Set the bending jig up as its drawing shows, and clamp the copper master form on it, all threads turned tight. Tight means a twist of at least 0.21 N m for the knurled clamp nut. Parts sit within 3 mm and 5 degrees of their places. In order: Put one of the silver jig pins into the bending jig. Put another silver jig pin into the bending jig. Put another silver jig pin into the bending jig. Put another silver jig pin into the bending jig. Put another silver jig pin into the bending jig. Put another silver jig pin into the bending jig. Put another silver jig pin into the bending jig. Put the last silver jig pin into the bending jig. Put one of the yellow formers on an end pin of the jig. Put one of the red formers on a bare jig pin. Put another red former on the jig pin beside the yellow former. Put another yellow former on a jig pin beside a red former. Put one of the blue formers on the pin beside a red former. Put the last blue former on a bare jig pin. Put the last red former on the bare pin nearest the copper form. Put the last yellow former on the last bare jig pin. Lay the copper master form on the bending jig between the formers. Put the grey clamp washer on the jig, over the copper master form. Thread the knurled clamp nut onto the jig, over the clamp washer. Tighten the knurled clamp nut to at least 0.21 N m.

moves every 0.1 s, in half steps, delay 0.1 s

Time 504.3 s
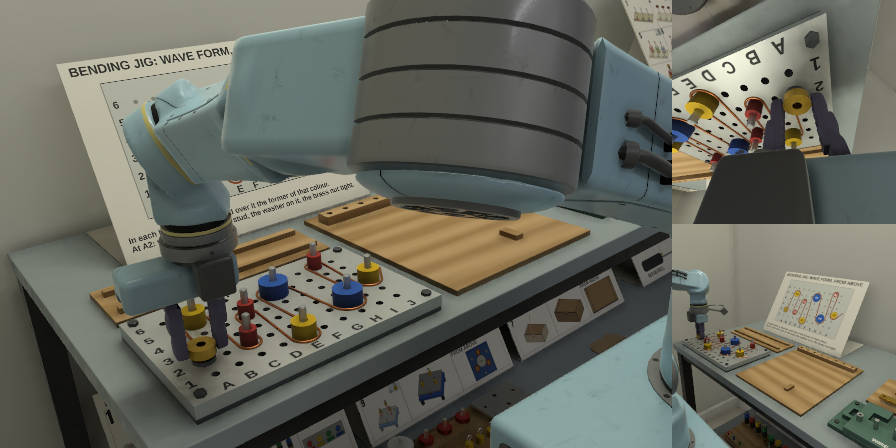C522 R464585386500600500413500450027e513516323

R500500500500500500509
hold
hold
hold
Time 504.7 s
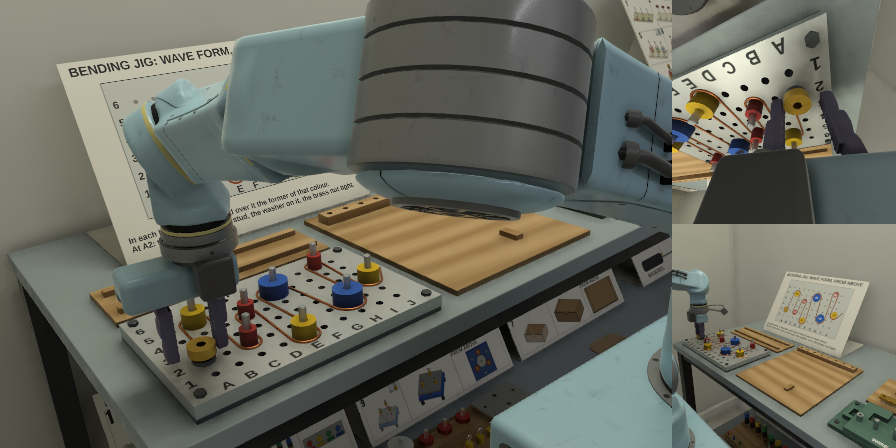C522 R464585386500600500413500450036e513516323

hold
R502492501
R504482502
R504466502
R502452501500500500536
R500430500
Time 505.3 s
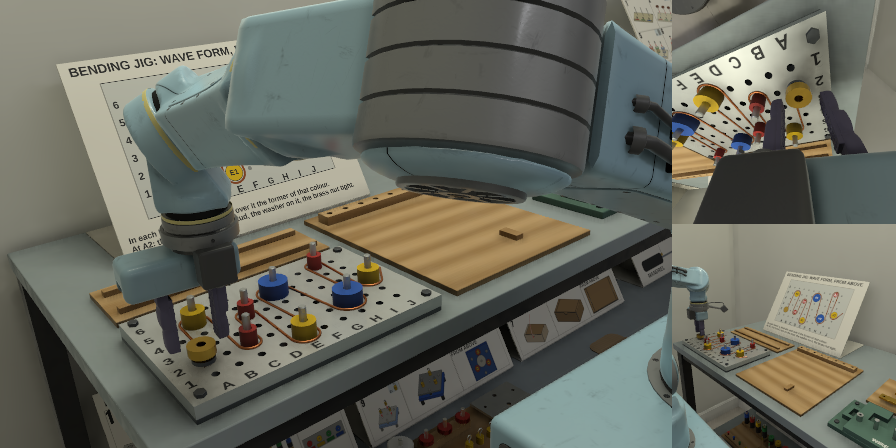C522 R465582386500600500413500450036e514514323

R500416500
R500412500
R500420500
R500442500e513474511
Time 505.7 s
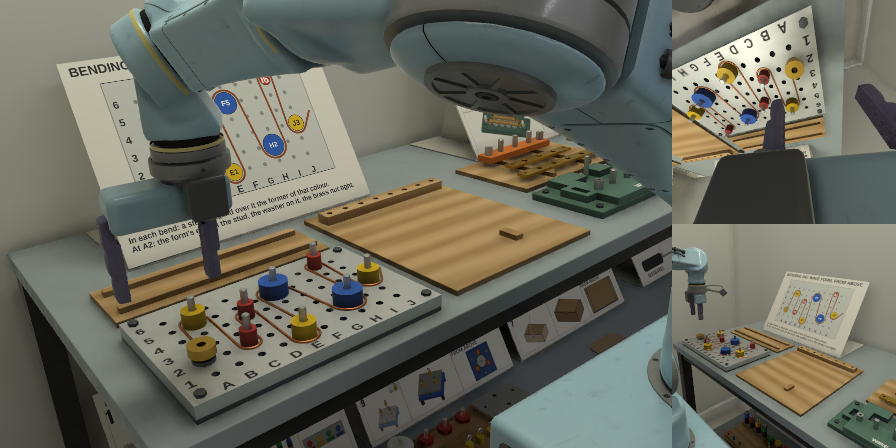C522 R465565386500600500413500450072e519503326

R500464500e504494502
R500484500e496506498
R500496500e495510496
Re495510497
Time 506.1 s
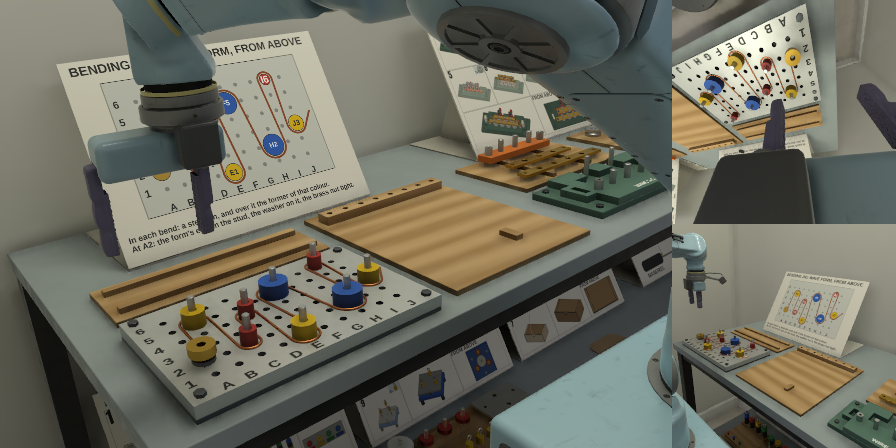C522 R465555386500600500413500450072e521500327

hold
hold
hold
hold
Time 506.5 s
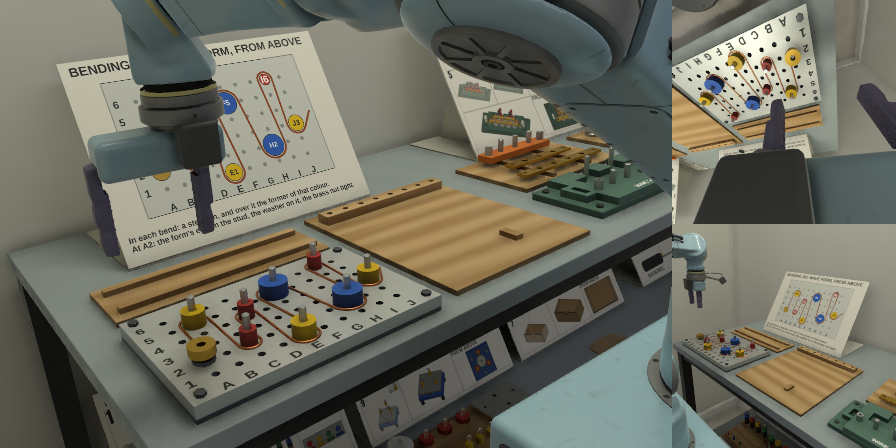C522 R465556386500600500413500450072e520502326

hold
hold
hold
hold
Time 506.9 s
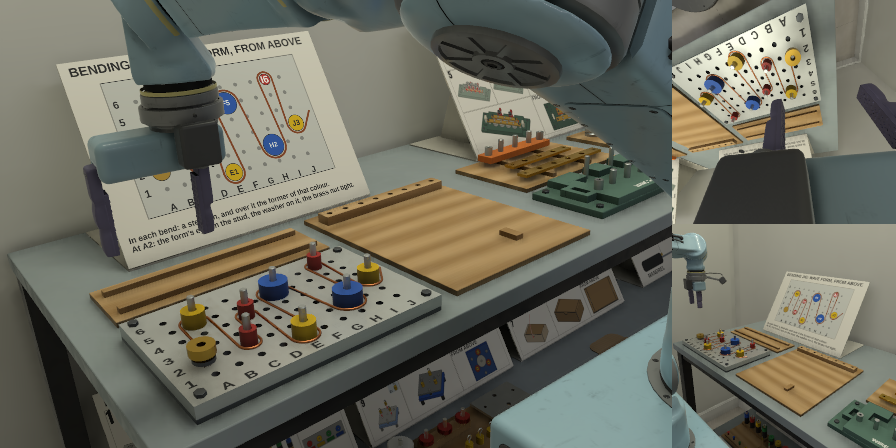C522 R465556386500600500413500450072e520502326

hold
hold
hold
hold
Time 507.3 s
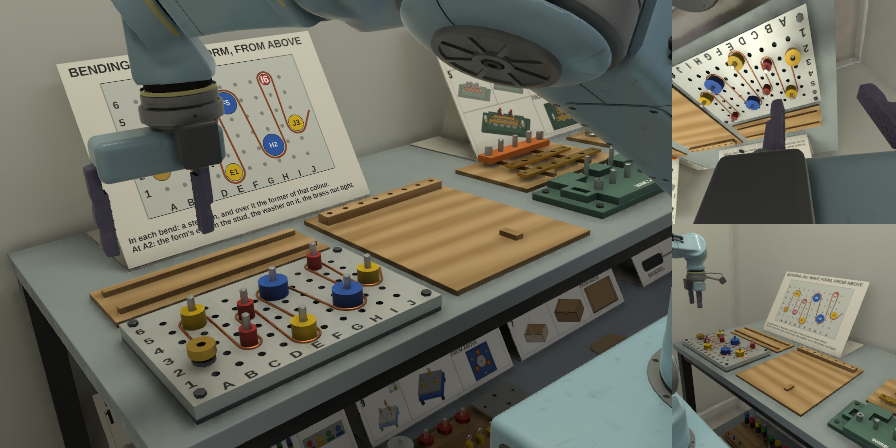C522 R465556386500600500413500450072e520502326

done
